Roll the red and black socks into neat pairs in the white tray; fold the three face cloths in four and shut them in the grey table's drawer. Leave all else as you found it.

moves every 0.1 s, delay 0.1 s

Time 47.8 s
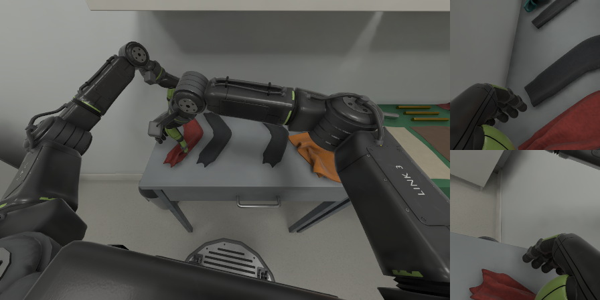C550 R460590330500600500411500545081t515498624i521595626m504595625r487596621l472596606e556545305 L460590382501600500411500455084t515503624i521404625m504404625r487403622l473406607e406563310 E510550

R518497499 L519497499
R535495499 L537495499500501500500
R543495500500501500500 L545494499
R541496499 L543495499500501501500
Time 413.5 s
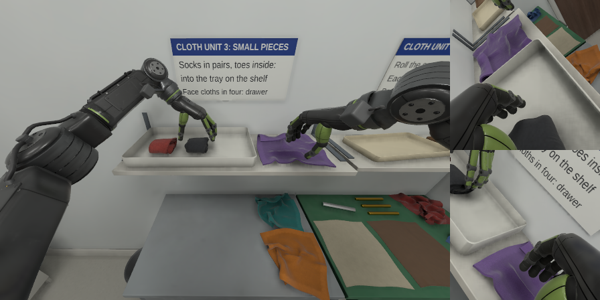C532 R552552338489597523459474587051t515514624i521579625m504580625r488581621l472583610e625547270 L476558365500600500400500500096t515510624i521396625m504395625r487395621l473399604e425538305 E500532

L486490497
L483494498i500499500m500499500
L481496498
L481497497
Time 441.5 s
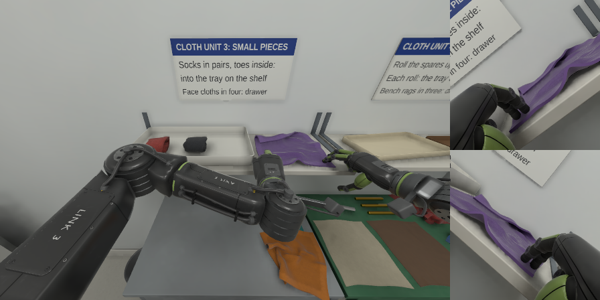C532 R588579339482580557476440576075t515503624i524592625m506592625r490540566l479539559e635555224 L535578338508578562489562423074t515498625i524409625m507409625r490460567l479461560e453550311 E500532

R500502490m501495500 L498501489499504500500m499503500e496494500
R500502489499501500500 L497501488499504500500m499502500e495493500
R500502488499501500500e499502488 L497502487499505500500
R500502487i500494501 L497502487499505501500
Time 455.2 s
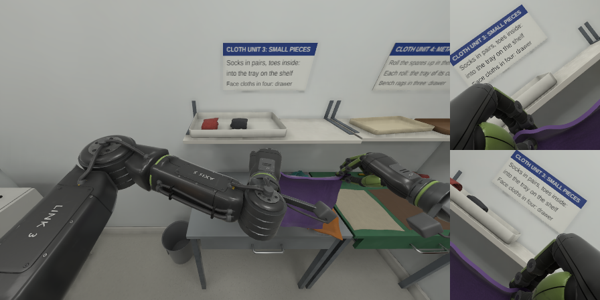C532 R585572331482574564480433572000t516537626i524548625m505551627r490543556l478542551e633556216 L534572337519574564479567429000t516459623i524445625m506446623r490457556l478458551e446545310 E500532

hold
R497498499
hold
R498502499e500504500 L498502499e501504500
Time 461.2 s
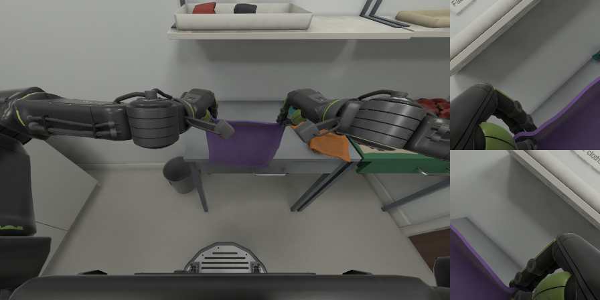C549 R540569335488590542475456586000t516537626i524548625m505550627r490543556l478542551e624548276 L488569336512590542476543413000t516459623i523445625m506446624r490457556l478458551e398540297 E500550

R474502500497500499500 L473502499497500501500
R474502500498500499500 L473502498e476503477
R473502499498500499500 L473502498498500500500e476503475
R473502499497500499500 L473502499497500501500e477503475
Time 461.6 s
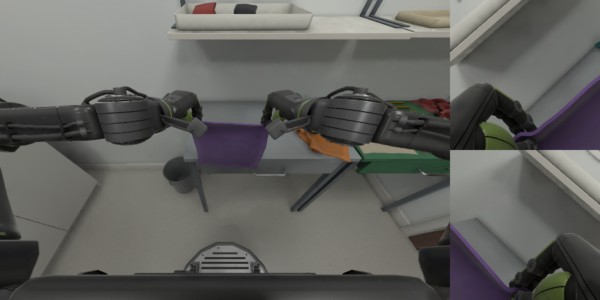C550 R529570336489592538474460588000t516537626i524548625m505550627r490543556l478542551e615546289 L477570336511592539475540412000t516459623i523445625m506446624r490457556l478458551e387542287 E500550

R474502500 L474502499497500501500e481503476
R474502500498500499500 L474502499498500501500e480504474
R474503499498500499500 L474503499498500501500
R473503499498500500500 L473503499
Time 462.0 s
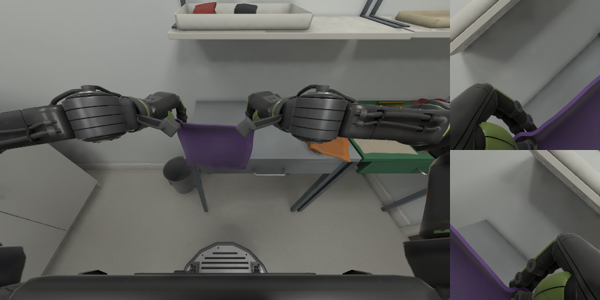C550 R517571336490593535474464590000t516537626i524548625m505550627r490543556l478542551e603545299 L466572336510593535475536410000t516459623i523445625m506446624r490457556l478458551e379544276 E500550

R475503499498500500500e475497517 L475502499498500500500
R485501499e484496510 L485501499
R496499499e497496502 L496500499
Re500500500 L501499499
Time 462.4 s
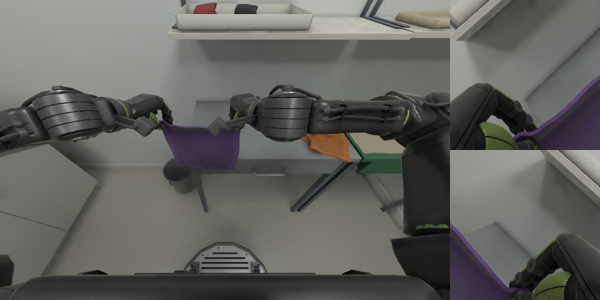C549 R509573336491594533474466590000t516537626i524548625m505550627r490543556l478542551e597544304 L457573336510594533474534410000t516459623i523445625m506446624r490457556l478458551e376546269 E500550

hold
hold
hold
hold
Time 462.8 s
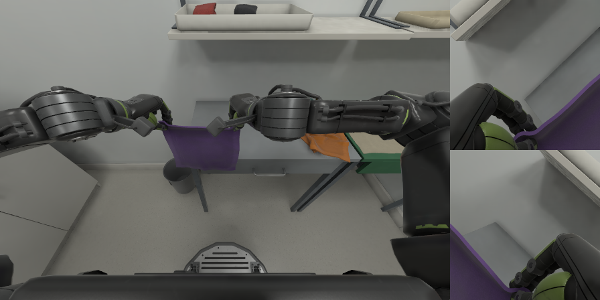C550 R509573336491594533474466590000t516537626i524548625m505550627r490543556l478542551e596544304 L457573336510594533474534410000t516459623i523445625m506446624r490457556l478458551e375545269 E500550

R502499499 L501499499
R503499499 L502499499
hold
hold
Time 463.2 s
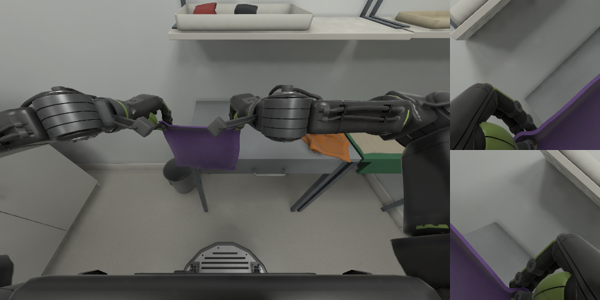C549 R509573336491594533474466590000t516537626i524548625m505550627r490543556l478542551e597544304 L458573336510594533474534410000t516459623i523445625m506446624r490457556l478458551e375545269 E500550

hold
hold
hold
R501502506 L501502506
R501505513499500500500 L500505513499500501500
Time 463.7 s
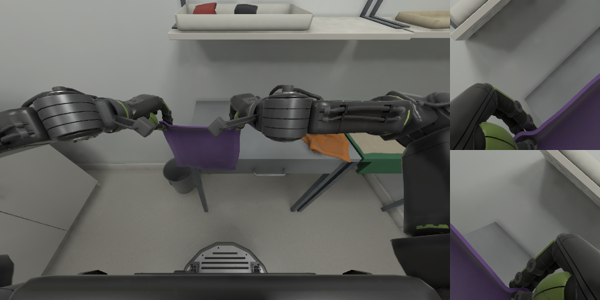C549 R509573336491594533474466590000t516537626i524548625m505550627r490543556l478542551e597545304 L458573336510594533474534410000t516459623i523445625m506446624r490457556l478458551e375545270 E500550

R501507517498500499500 L500507516498500501500
R501507516498500499500 L501507516
R501508515 L500507515499500500500
R501507515499500500500 L500507515498500501500
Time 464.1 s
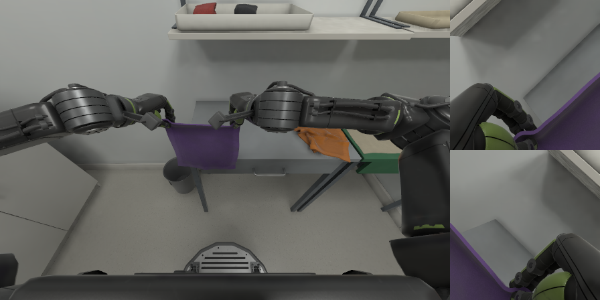C550 R509577343492595530473469591000t516537626i524548625m505550627r490543556l478542551e597547304 L457577343509595530474532409000t516459623i523445625m506446624r490457556l478458551e377547273 E500550

R501507515498500500500 L501507515
R501507515498500499500 L501507515498500501500
R501507516498500499500e499500501 L500507516
R501507516 L500507516498500500500e505499508
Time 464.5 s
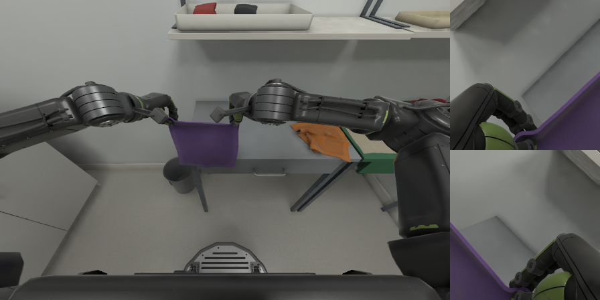C550 R509580351493596527473472592000t516537626i524548625m505550627r490543556l478542551e596548304 L457581351508596527474528408000t516459623i523445625m506446624r490457556l478458551e380547277 E500550

R501507515498500500500 L501507515498500500500
R501507515498500500500 L501506515499499501500
R501508515498500500500 L500508515498499501500
R501508515498500499500 L500508515498500501500
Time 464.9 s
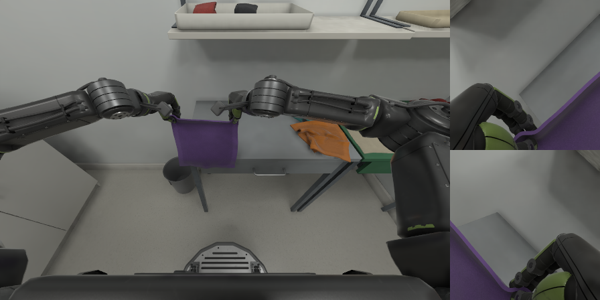C550 R509584357493597525473474593000t516537626i524548625m505550627r490543556l478542551e595550305 L457584357507597525474526407000t516459623i523445625m506446624r490457556l478458551e382547281 E500550

R501508515 L500508515
R500509515499500499500 L500509514499500500500
R501510514498500500500 L500510514498500501500
R501510514498500500500 L501510514498500501500
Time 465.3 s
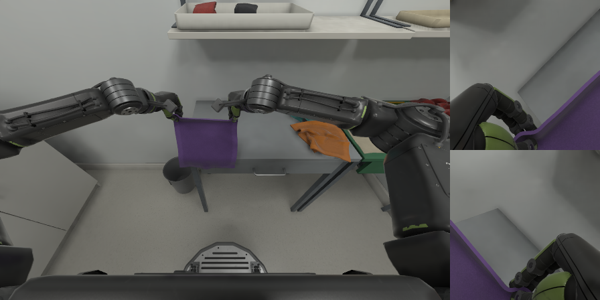C550 R509588364494597522472478593000t516537626i524548625m505550627r490543556l478542551e592552306 L457588363507597522474523406000t516459623i523445625m506446624r490457556l478458551e385549285 E500550

R501510514 L501510514498500501500
R501510513498500499500 L500510513
R501511513 L500510513499500500500
R500510513498500500500 L500510513498500500500
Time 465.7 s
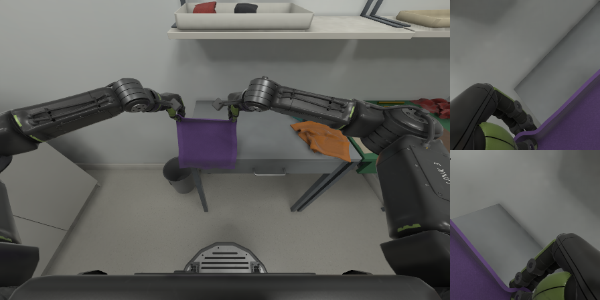C550 R509593370495598518472481594000t516537626i524548625m505550627r490543556l478542551e589554307 L457593370505598519473520406000t516459623i523445625m506446624r490457556l478458551e388550289 E500550

R501511512498500500500 L500511512498500501500
R501511512498500499500 L501511512498500501500
R501512512498500499500e492502503 L501512512498500501500e509501510
R501512512498500500500 L500512512498500501500
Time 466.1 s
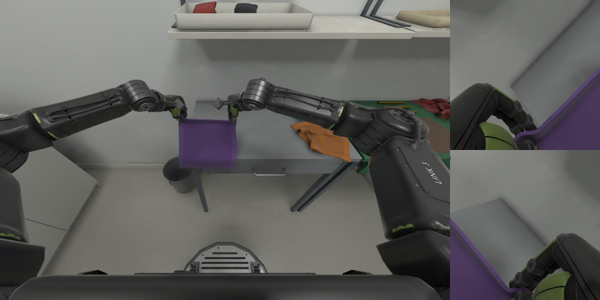C550 R509599375496599515472484595000t516537626i524548625m505550627r490543556l478542551e586556309 L457599375505599515473516405000t516459623i523445625m506446624r490457556l478458551e392552293 E500550

R501512512498500500500 L500512512498500501500
R500513511498500499500 L500512511498499501500
R501513511498501499500 L501512511498499501500
R501512510498500499500 L500512510498500501500
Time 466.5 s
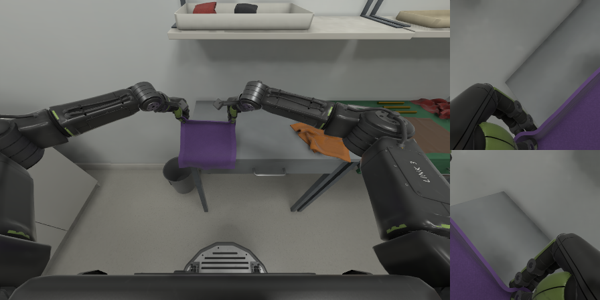C550 R509605381497599512472488595000t516537626i524548625m505550627r490543556l478542551e582558310 L457605381503599512473512404000t516459623i523445625m506446624r490457556l478458551e397554296 E500550

R501507506 L500508505
R501501501500500500500 L500502501500500500500
hold
hold
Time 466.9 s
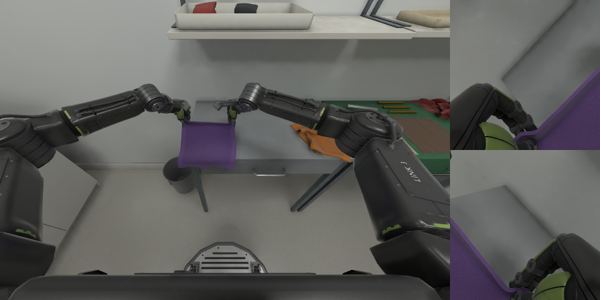C550 R509608383497599510472490595000t516537626i524548625m505550627r490543556l478542551e581559310 L457608383503599510473511404000t516459623i523445625m506446624r490457556l478458551e398555297 E500550

hold
hold
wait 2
R501499502 L501498501
R501499505 L501499504
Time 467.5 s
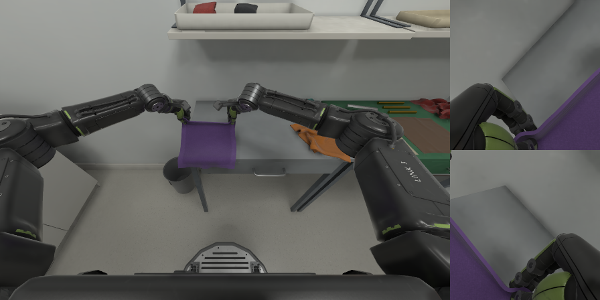C550 R509608383497599510472489595000t516537626i524548625m505550627r490543556l478542551e581559310 L457608383503599510473511404000t516459623i523445625m506446624r490457556l478458551e398555297 E500550

R500499506 L500499507
R500500507 L500499508
R501500508 L500499508
R501499508 L501499508
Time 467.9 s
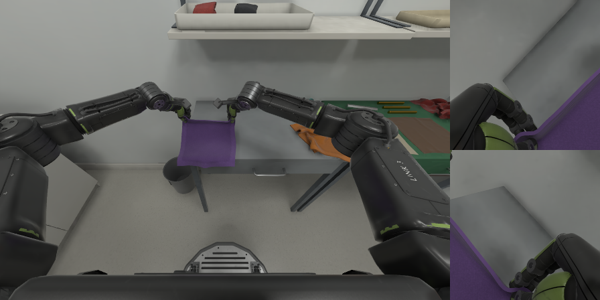C550 R509608387497599510472490595000t516537626i524548625m505550627r490543556l478542551e578559311 L457608387503599510473510404000t516459623i523445625m506446624r490457556l478458551e400555299 E500550

R501499507 L501499507
R501499506 L500499505
L500499502
hold
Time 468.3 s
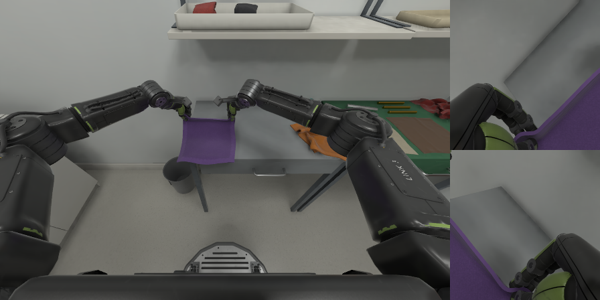C550 R509608390497599510472490595000t516537626i524548625m505550627r490543556l478542551e576559311 L457608389503599510473511404000t516459623i523445625m506446624r490457556l478458551e402555300 E500550

hold
hold
R501496493501500500500 L500496493501500500500
R500493487503500501500 L500493487503500499500
R500492484505500501500e514496496 L500491484504500499500
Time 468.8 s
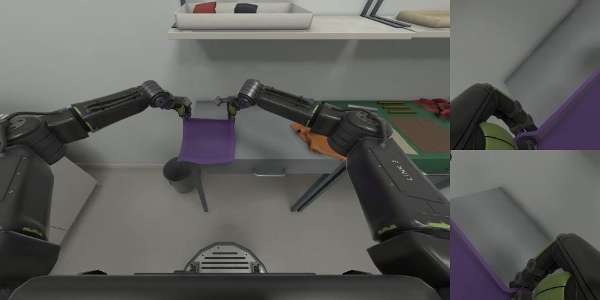C550 R509607388497599511472488595000t516537626i524548625m505550627r490543556l478542551e579559311 L457608387503599511473512404000t516459623i523445625m506446624r490457556l478458551e400555298 E500550

R500493483505500502500 L500492483505500499500
R501493483505500502500 L500494484505500499500e487499489
R501495483505500501500 L500495484505500498500e487499489
R500496484505500501500 L501495483506500498500
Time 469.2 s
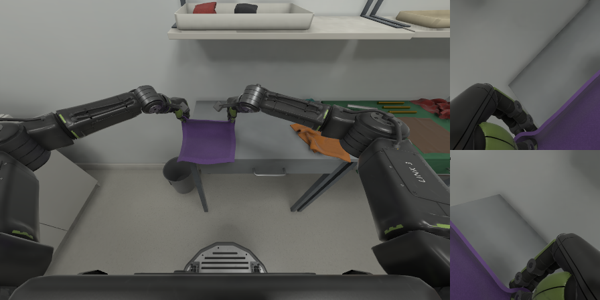C550 R509605382495598519472480594000t516537626i524548625m505550627r490543556l478542551e585559309 L457606382505598519474519406000t516459623i523445625m506446624r490457556l478458551e394555294 E500550

R501497483505500502500 L500496482506500498500
R501494483507500503500 L500495483506500498500
R501497482507500502500 L501496483507500498500
R501497483507500502500 L500498483507500498500
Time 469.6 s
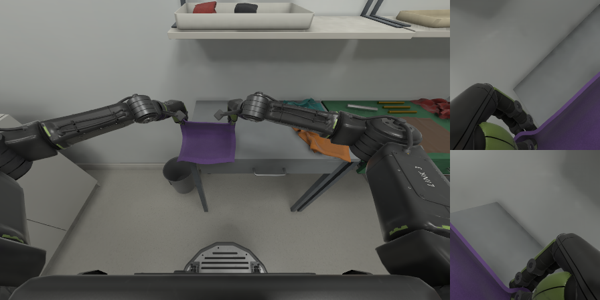C550 R509603375492596528473471592000t516537626i524548625m505550627r490543556l478542551e590562306 L457603375508596528475529408000t516459623i523445625m506446624r490457556l478458551e388557288 E500550

R501497483507500502500 L500498483507500498500
R501499482508500502500 L500499482508501498500
R501500482508500502500 L500499482508500498500
R501502483508500502500 L501500482508500498500
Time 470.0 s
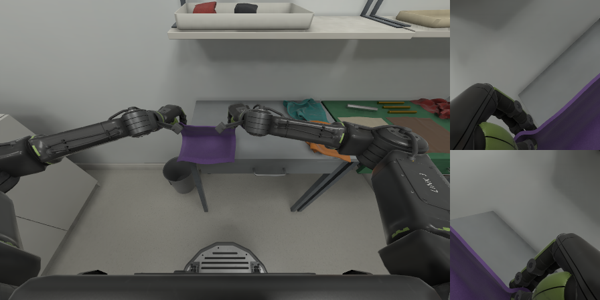C550 R509602368489591539474460588000t516537626i524548625m505550627r490543556l478542551e595566303 L457603368511591539475540412000t516459623i523445625m506446624r490457556l478458551e383561281 E500550

R501503483508500503500e507511493 L501503483508500498500
R501504483508500503500e507510493 L500505484508500498500
R501505484508500502500 L500505484508500498500
R501507484507500502500 L500506484508500498500
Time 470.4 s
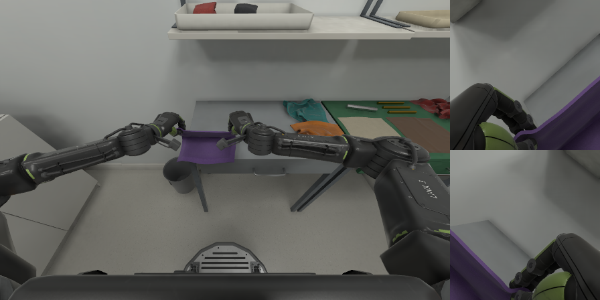C550 R509604362486586550476448582000t516537626i524548625m505550627r490543556l478542551e597571300 L457604362514586549477551417000t516459623i523445625m506446624r490457556l478458551e380567275 E500550

R501507484507500502500 L500507484508500498500
R501507484508500502500 L501507484508500498500
R501508485508500502500 L501507485507500498500
R501509486507500502500 L501509486507500498500
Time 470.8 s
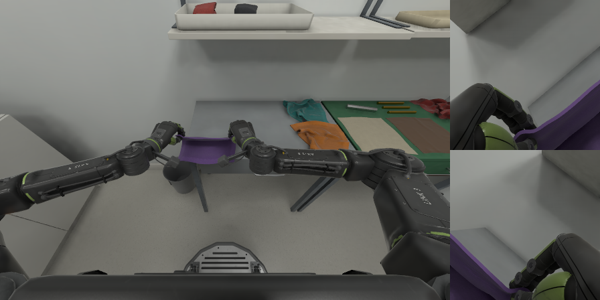C550 R509607356483579559478439576000t516537626i524548625m505550627r490543556l478542551e599579297 L457607355517579559479561424000t516459623i523445625m506446624r490457556l478458551e378572269 E500550

R501510487506500502500 L501510486507501498500e498508490
R501511487506500502500 L500511487506501499500
R501512488506500502500 L500511489505500499500
R501512489506500502500 L500512489505500498500i499508498
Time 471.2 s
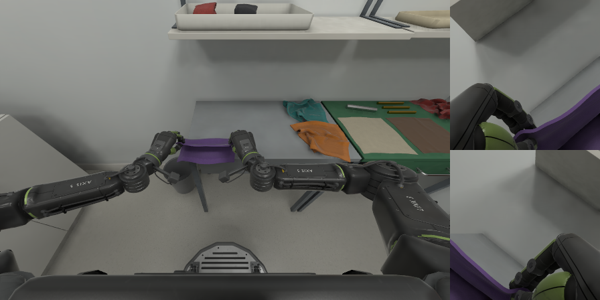C549 R509611350481573566480431570000t516537626i524548625m505550627r490543556l478542551e600585293 L457612350519573566480569430000t516459623i523445625m506446624r490457556l478458551e377576265 E500550

R501513490506500502500e500511493 L500512490506500498500
R501513490506500502500 L500513491507500499500
R500512492506500502500 L501512492506500499500m499504498
R500508495 L501508494t500489496
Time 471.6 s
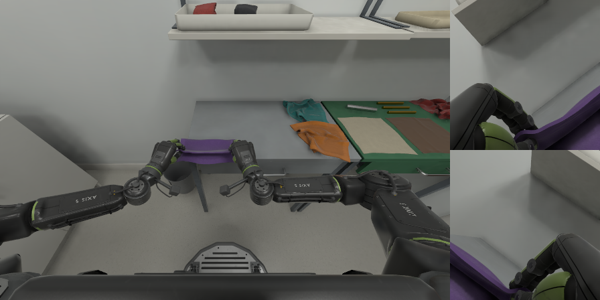C549 R509617347479566572482425563000t516537626i524548625m505550627r490543556l478542551e599591290 L457617347521566572482575437000t516459623i524445626m506446624r490457556l478458551e378581262 E500550

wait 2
Lm500504498
hold
L501498499501500500500
R501500499 L501499499
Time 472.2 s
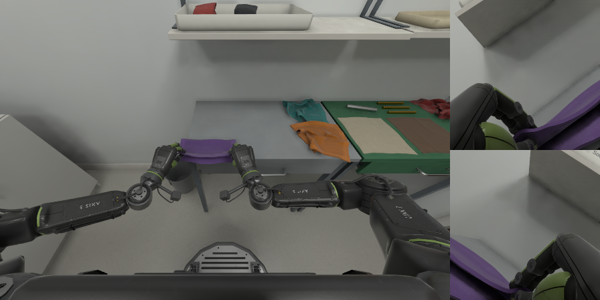C549 R509619346479564573482424562000t516537626i524548625m505550627r490543556l478542551e599591289 L457619346521564574483577438000t516459623i524445626m506446624r490457556l478458551e378582261 E500550

R501501498 L500501499
R501503497 L500502498
R501503497 L501503497
R501503497 L501503497
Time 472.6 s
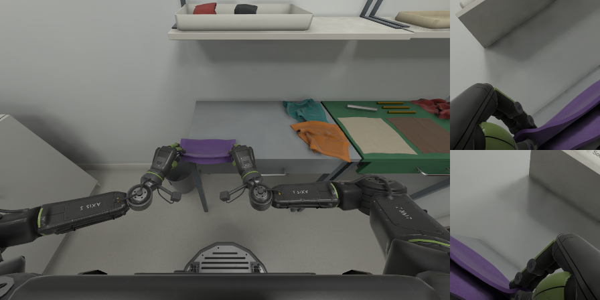C549 R509620345479564573482423562000t516537626i524548625m505550627r490543556l478542551e599592289 L457620345521564574483577438000t516459623i524445626m506446624r490457556l478458551e378582261 E500550

R500503497 L500503497
R500503497
hold
L501499499
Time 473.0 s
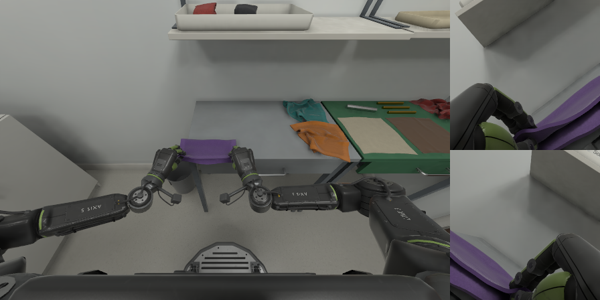C549 R509621344479564573482424562000t516537626i524548625m505550627r490543556l478542551e599593288 L457621345521564574483577438000t516459623i524445626m506446624r490457556l478458551e378583261 E500550

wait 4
R501498500 L501498500
R500497501t500515495i498496498m501494496r499499502l500499501 L501498501t500494498i499504498m500502499r500501502l500501501
R500497501t500504498i500505501m501503498r500498506l501498505 L501497501t499501500i500499499m500498500r500502506l501501503
R500497500t499501498i500507500m501505498r500496507l501497506 Lt499508501i500494500m500493501r500501506l501502508
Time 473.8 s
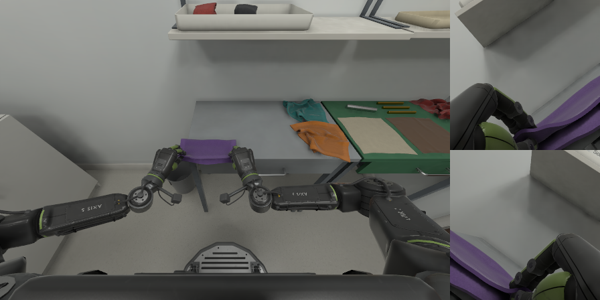C549 R509621345479564573482423562000t516537626i524549625m506551627r490543557l478541551e599593288 L457621345521564574483577438000t516459623i524445626m506446624r490458557l478459551e379583261 E500550

R501497500t499494499i500514501m500510499r500498507l501498507 L501497500t499510501i500494500m500492501r500501504l501501505
R501497499t499496499i499509499m500507499 L501497499t499510501i500493500m501492501r500500502
R500497498t500492500i499511499m500510500r500501503 L501496498r500500502l500500502
R500497496i500504499m500505500r500500502 L500497496t500505500i500495500m500496500r500500502
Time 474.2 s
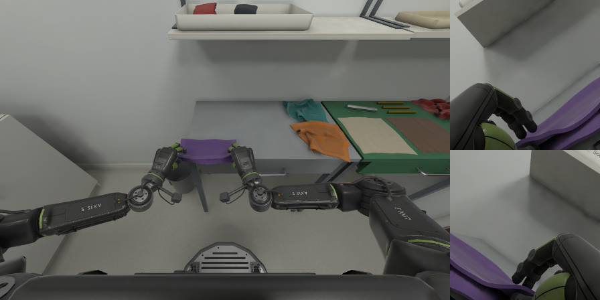C549 R509620345479564573482423562012t515534624i524561625m507560625r490540565l479539559e599592288 L457620345521564574483577438016t515469624i524438625m506437625r490459562l479460557e378582261 E500550

R501497493t500494500i500504500m500505500 L500497494r500500502
R501497492t500494500i500504501m500504500l500500501 L500497492t500504500i500495500m500496500r500500502l500500501
R501497492m500504500 L500497491i500497500
R501497492t500495500i500505500m500505500e501499501 L500497491t500504500i500496500m500495500r500501501
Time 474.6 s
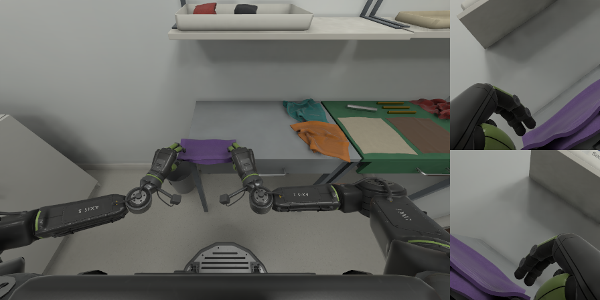C549 R509619343479564573482424562025t515527624i524567625m507567625r490540566l479539559e600593288 L457619343521564574483577438025t515473624i524433625m506433625r490459565l478461559e378582260 E500550

R502496492i500503500 L500496493499500500500m500497500r500501501
R502495493499500499500t500496500i500505500m500504500 L500495494t501505500i500496500m500495500
R502494494498500499500i500503500 L500493494498501501500m500497500
R502494495497500499500t500495500i500504500m500504500 L500494493497502501500t500505500i500495500m500496500
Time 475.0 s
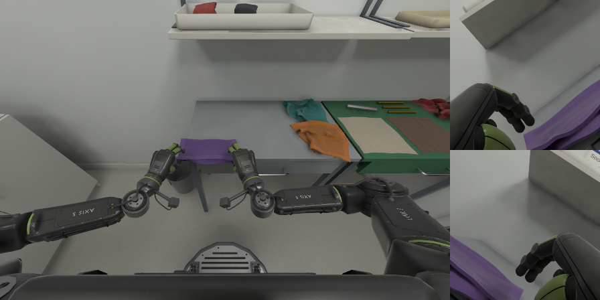C549 R509617339479565573481424563034t515522624i524572625m507572625r490540566l479539560e600592288 L457617340521565573482576437034t515477624i524429625m506428625r490460566l478461559e376579258 E500550

R503493495496500499500i500503500 L499493494496502501500m500497500
R503493495496500499500 L499493495496502501500
L500494497
R501498499
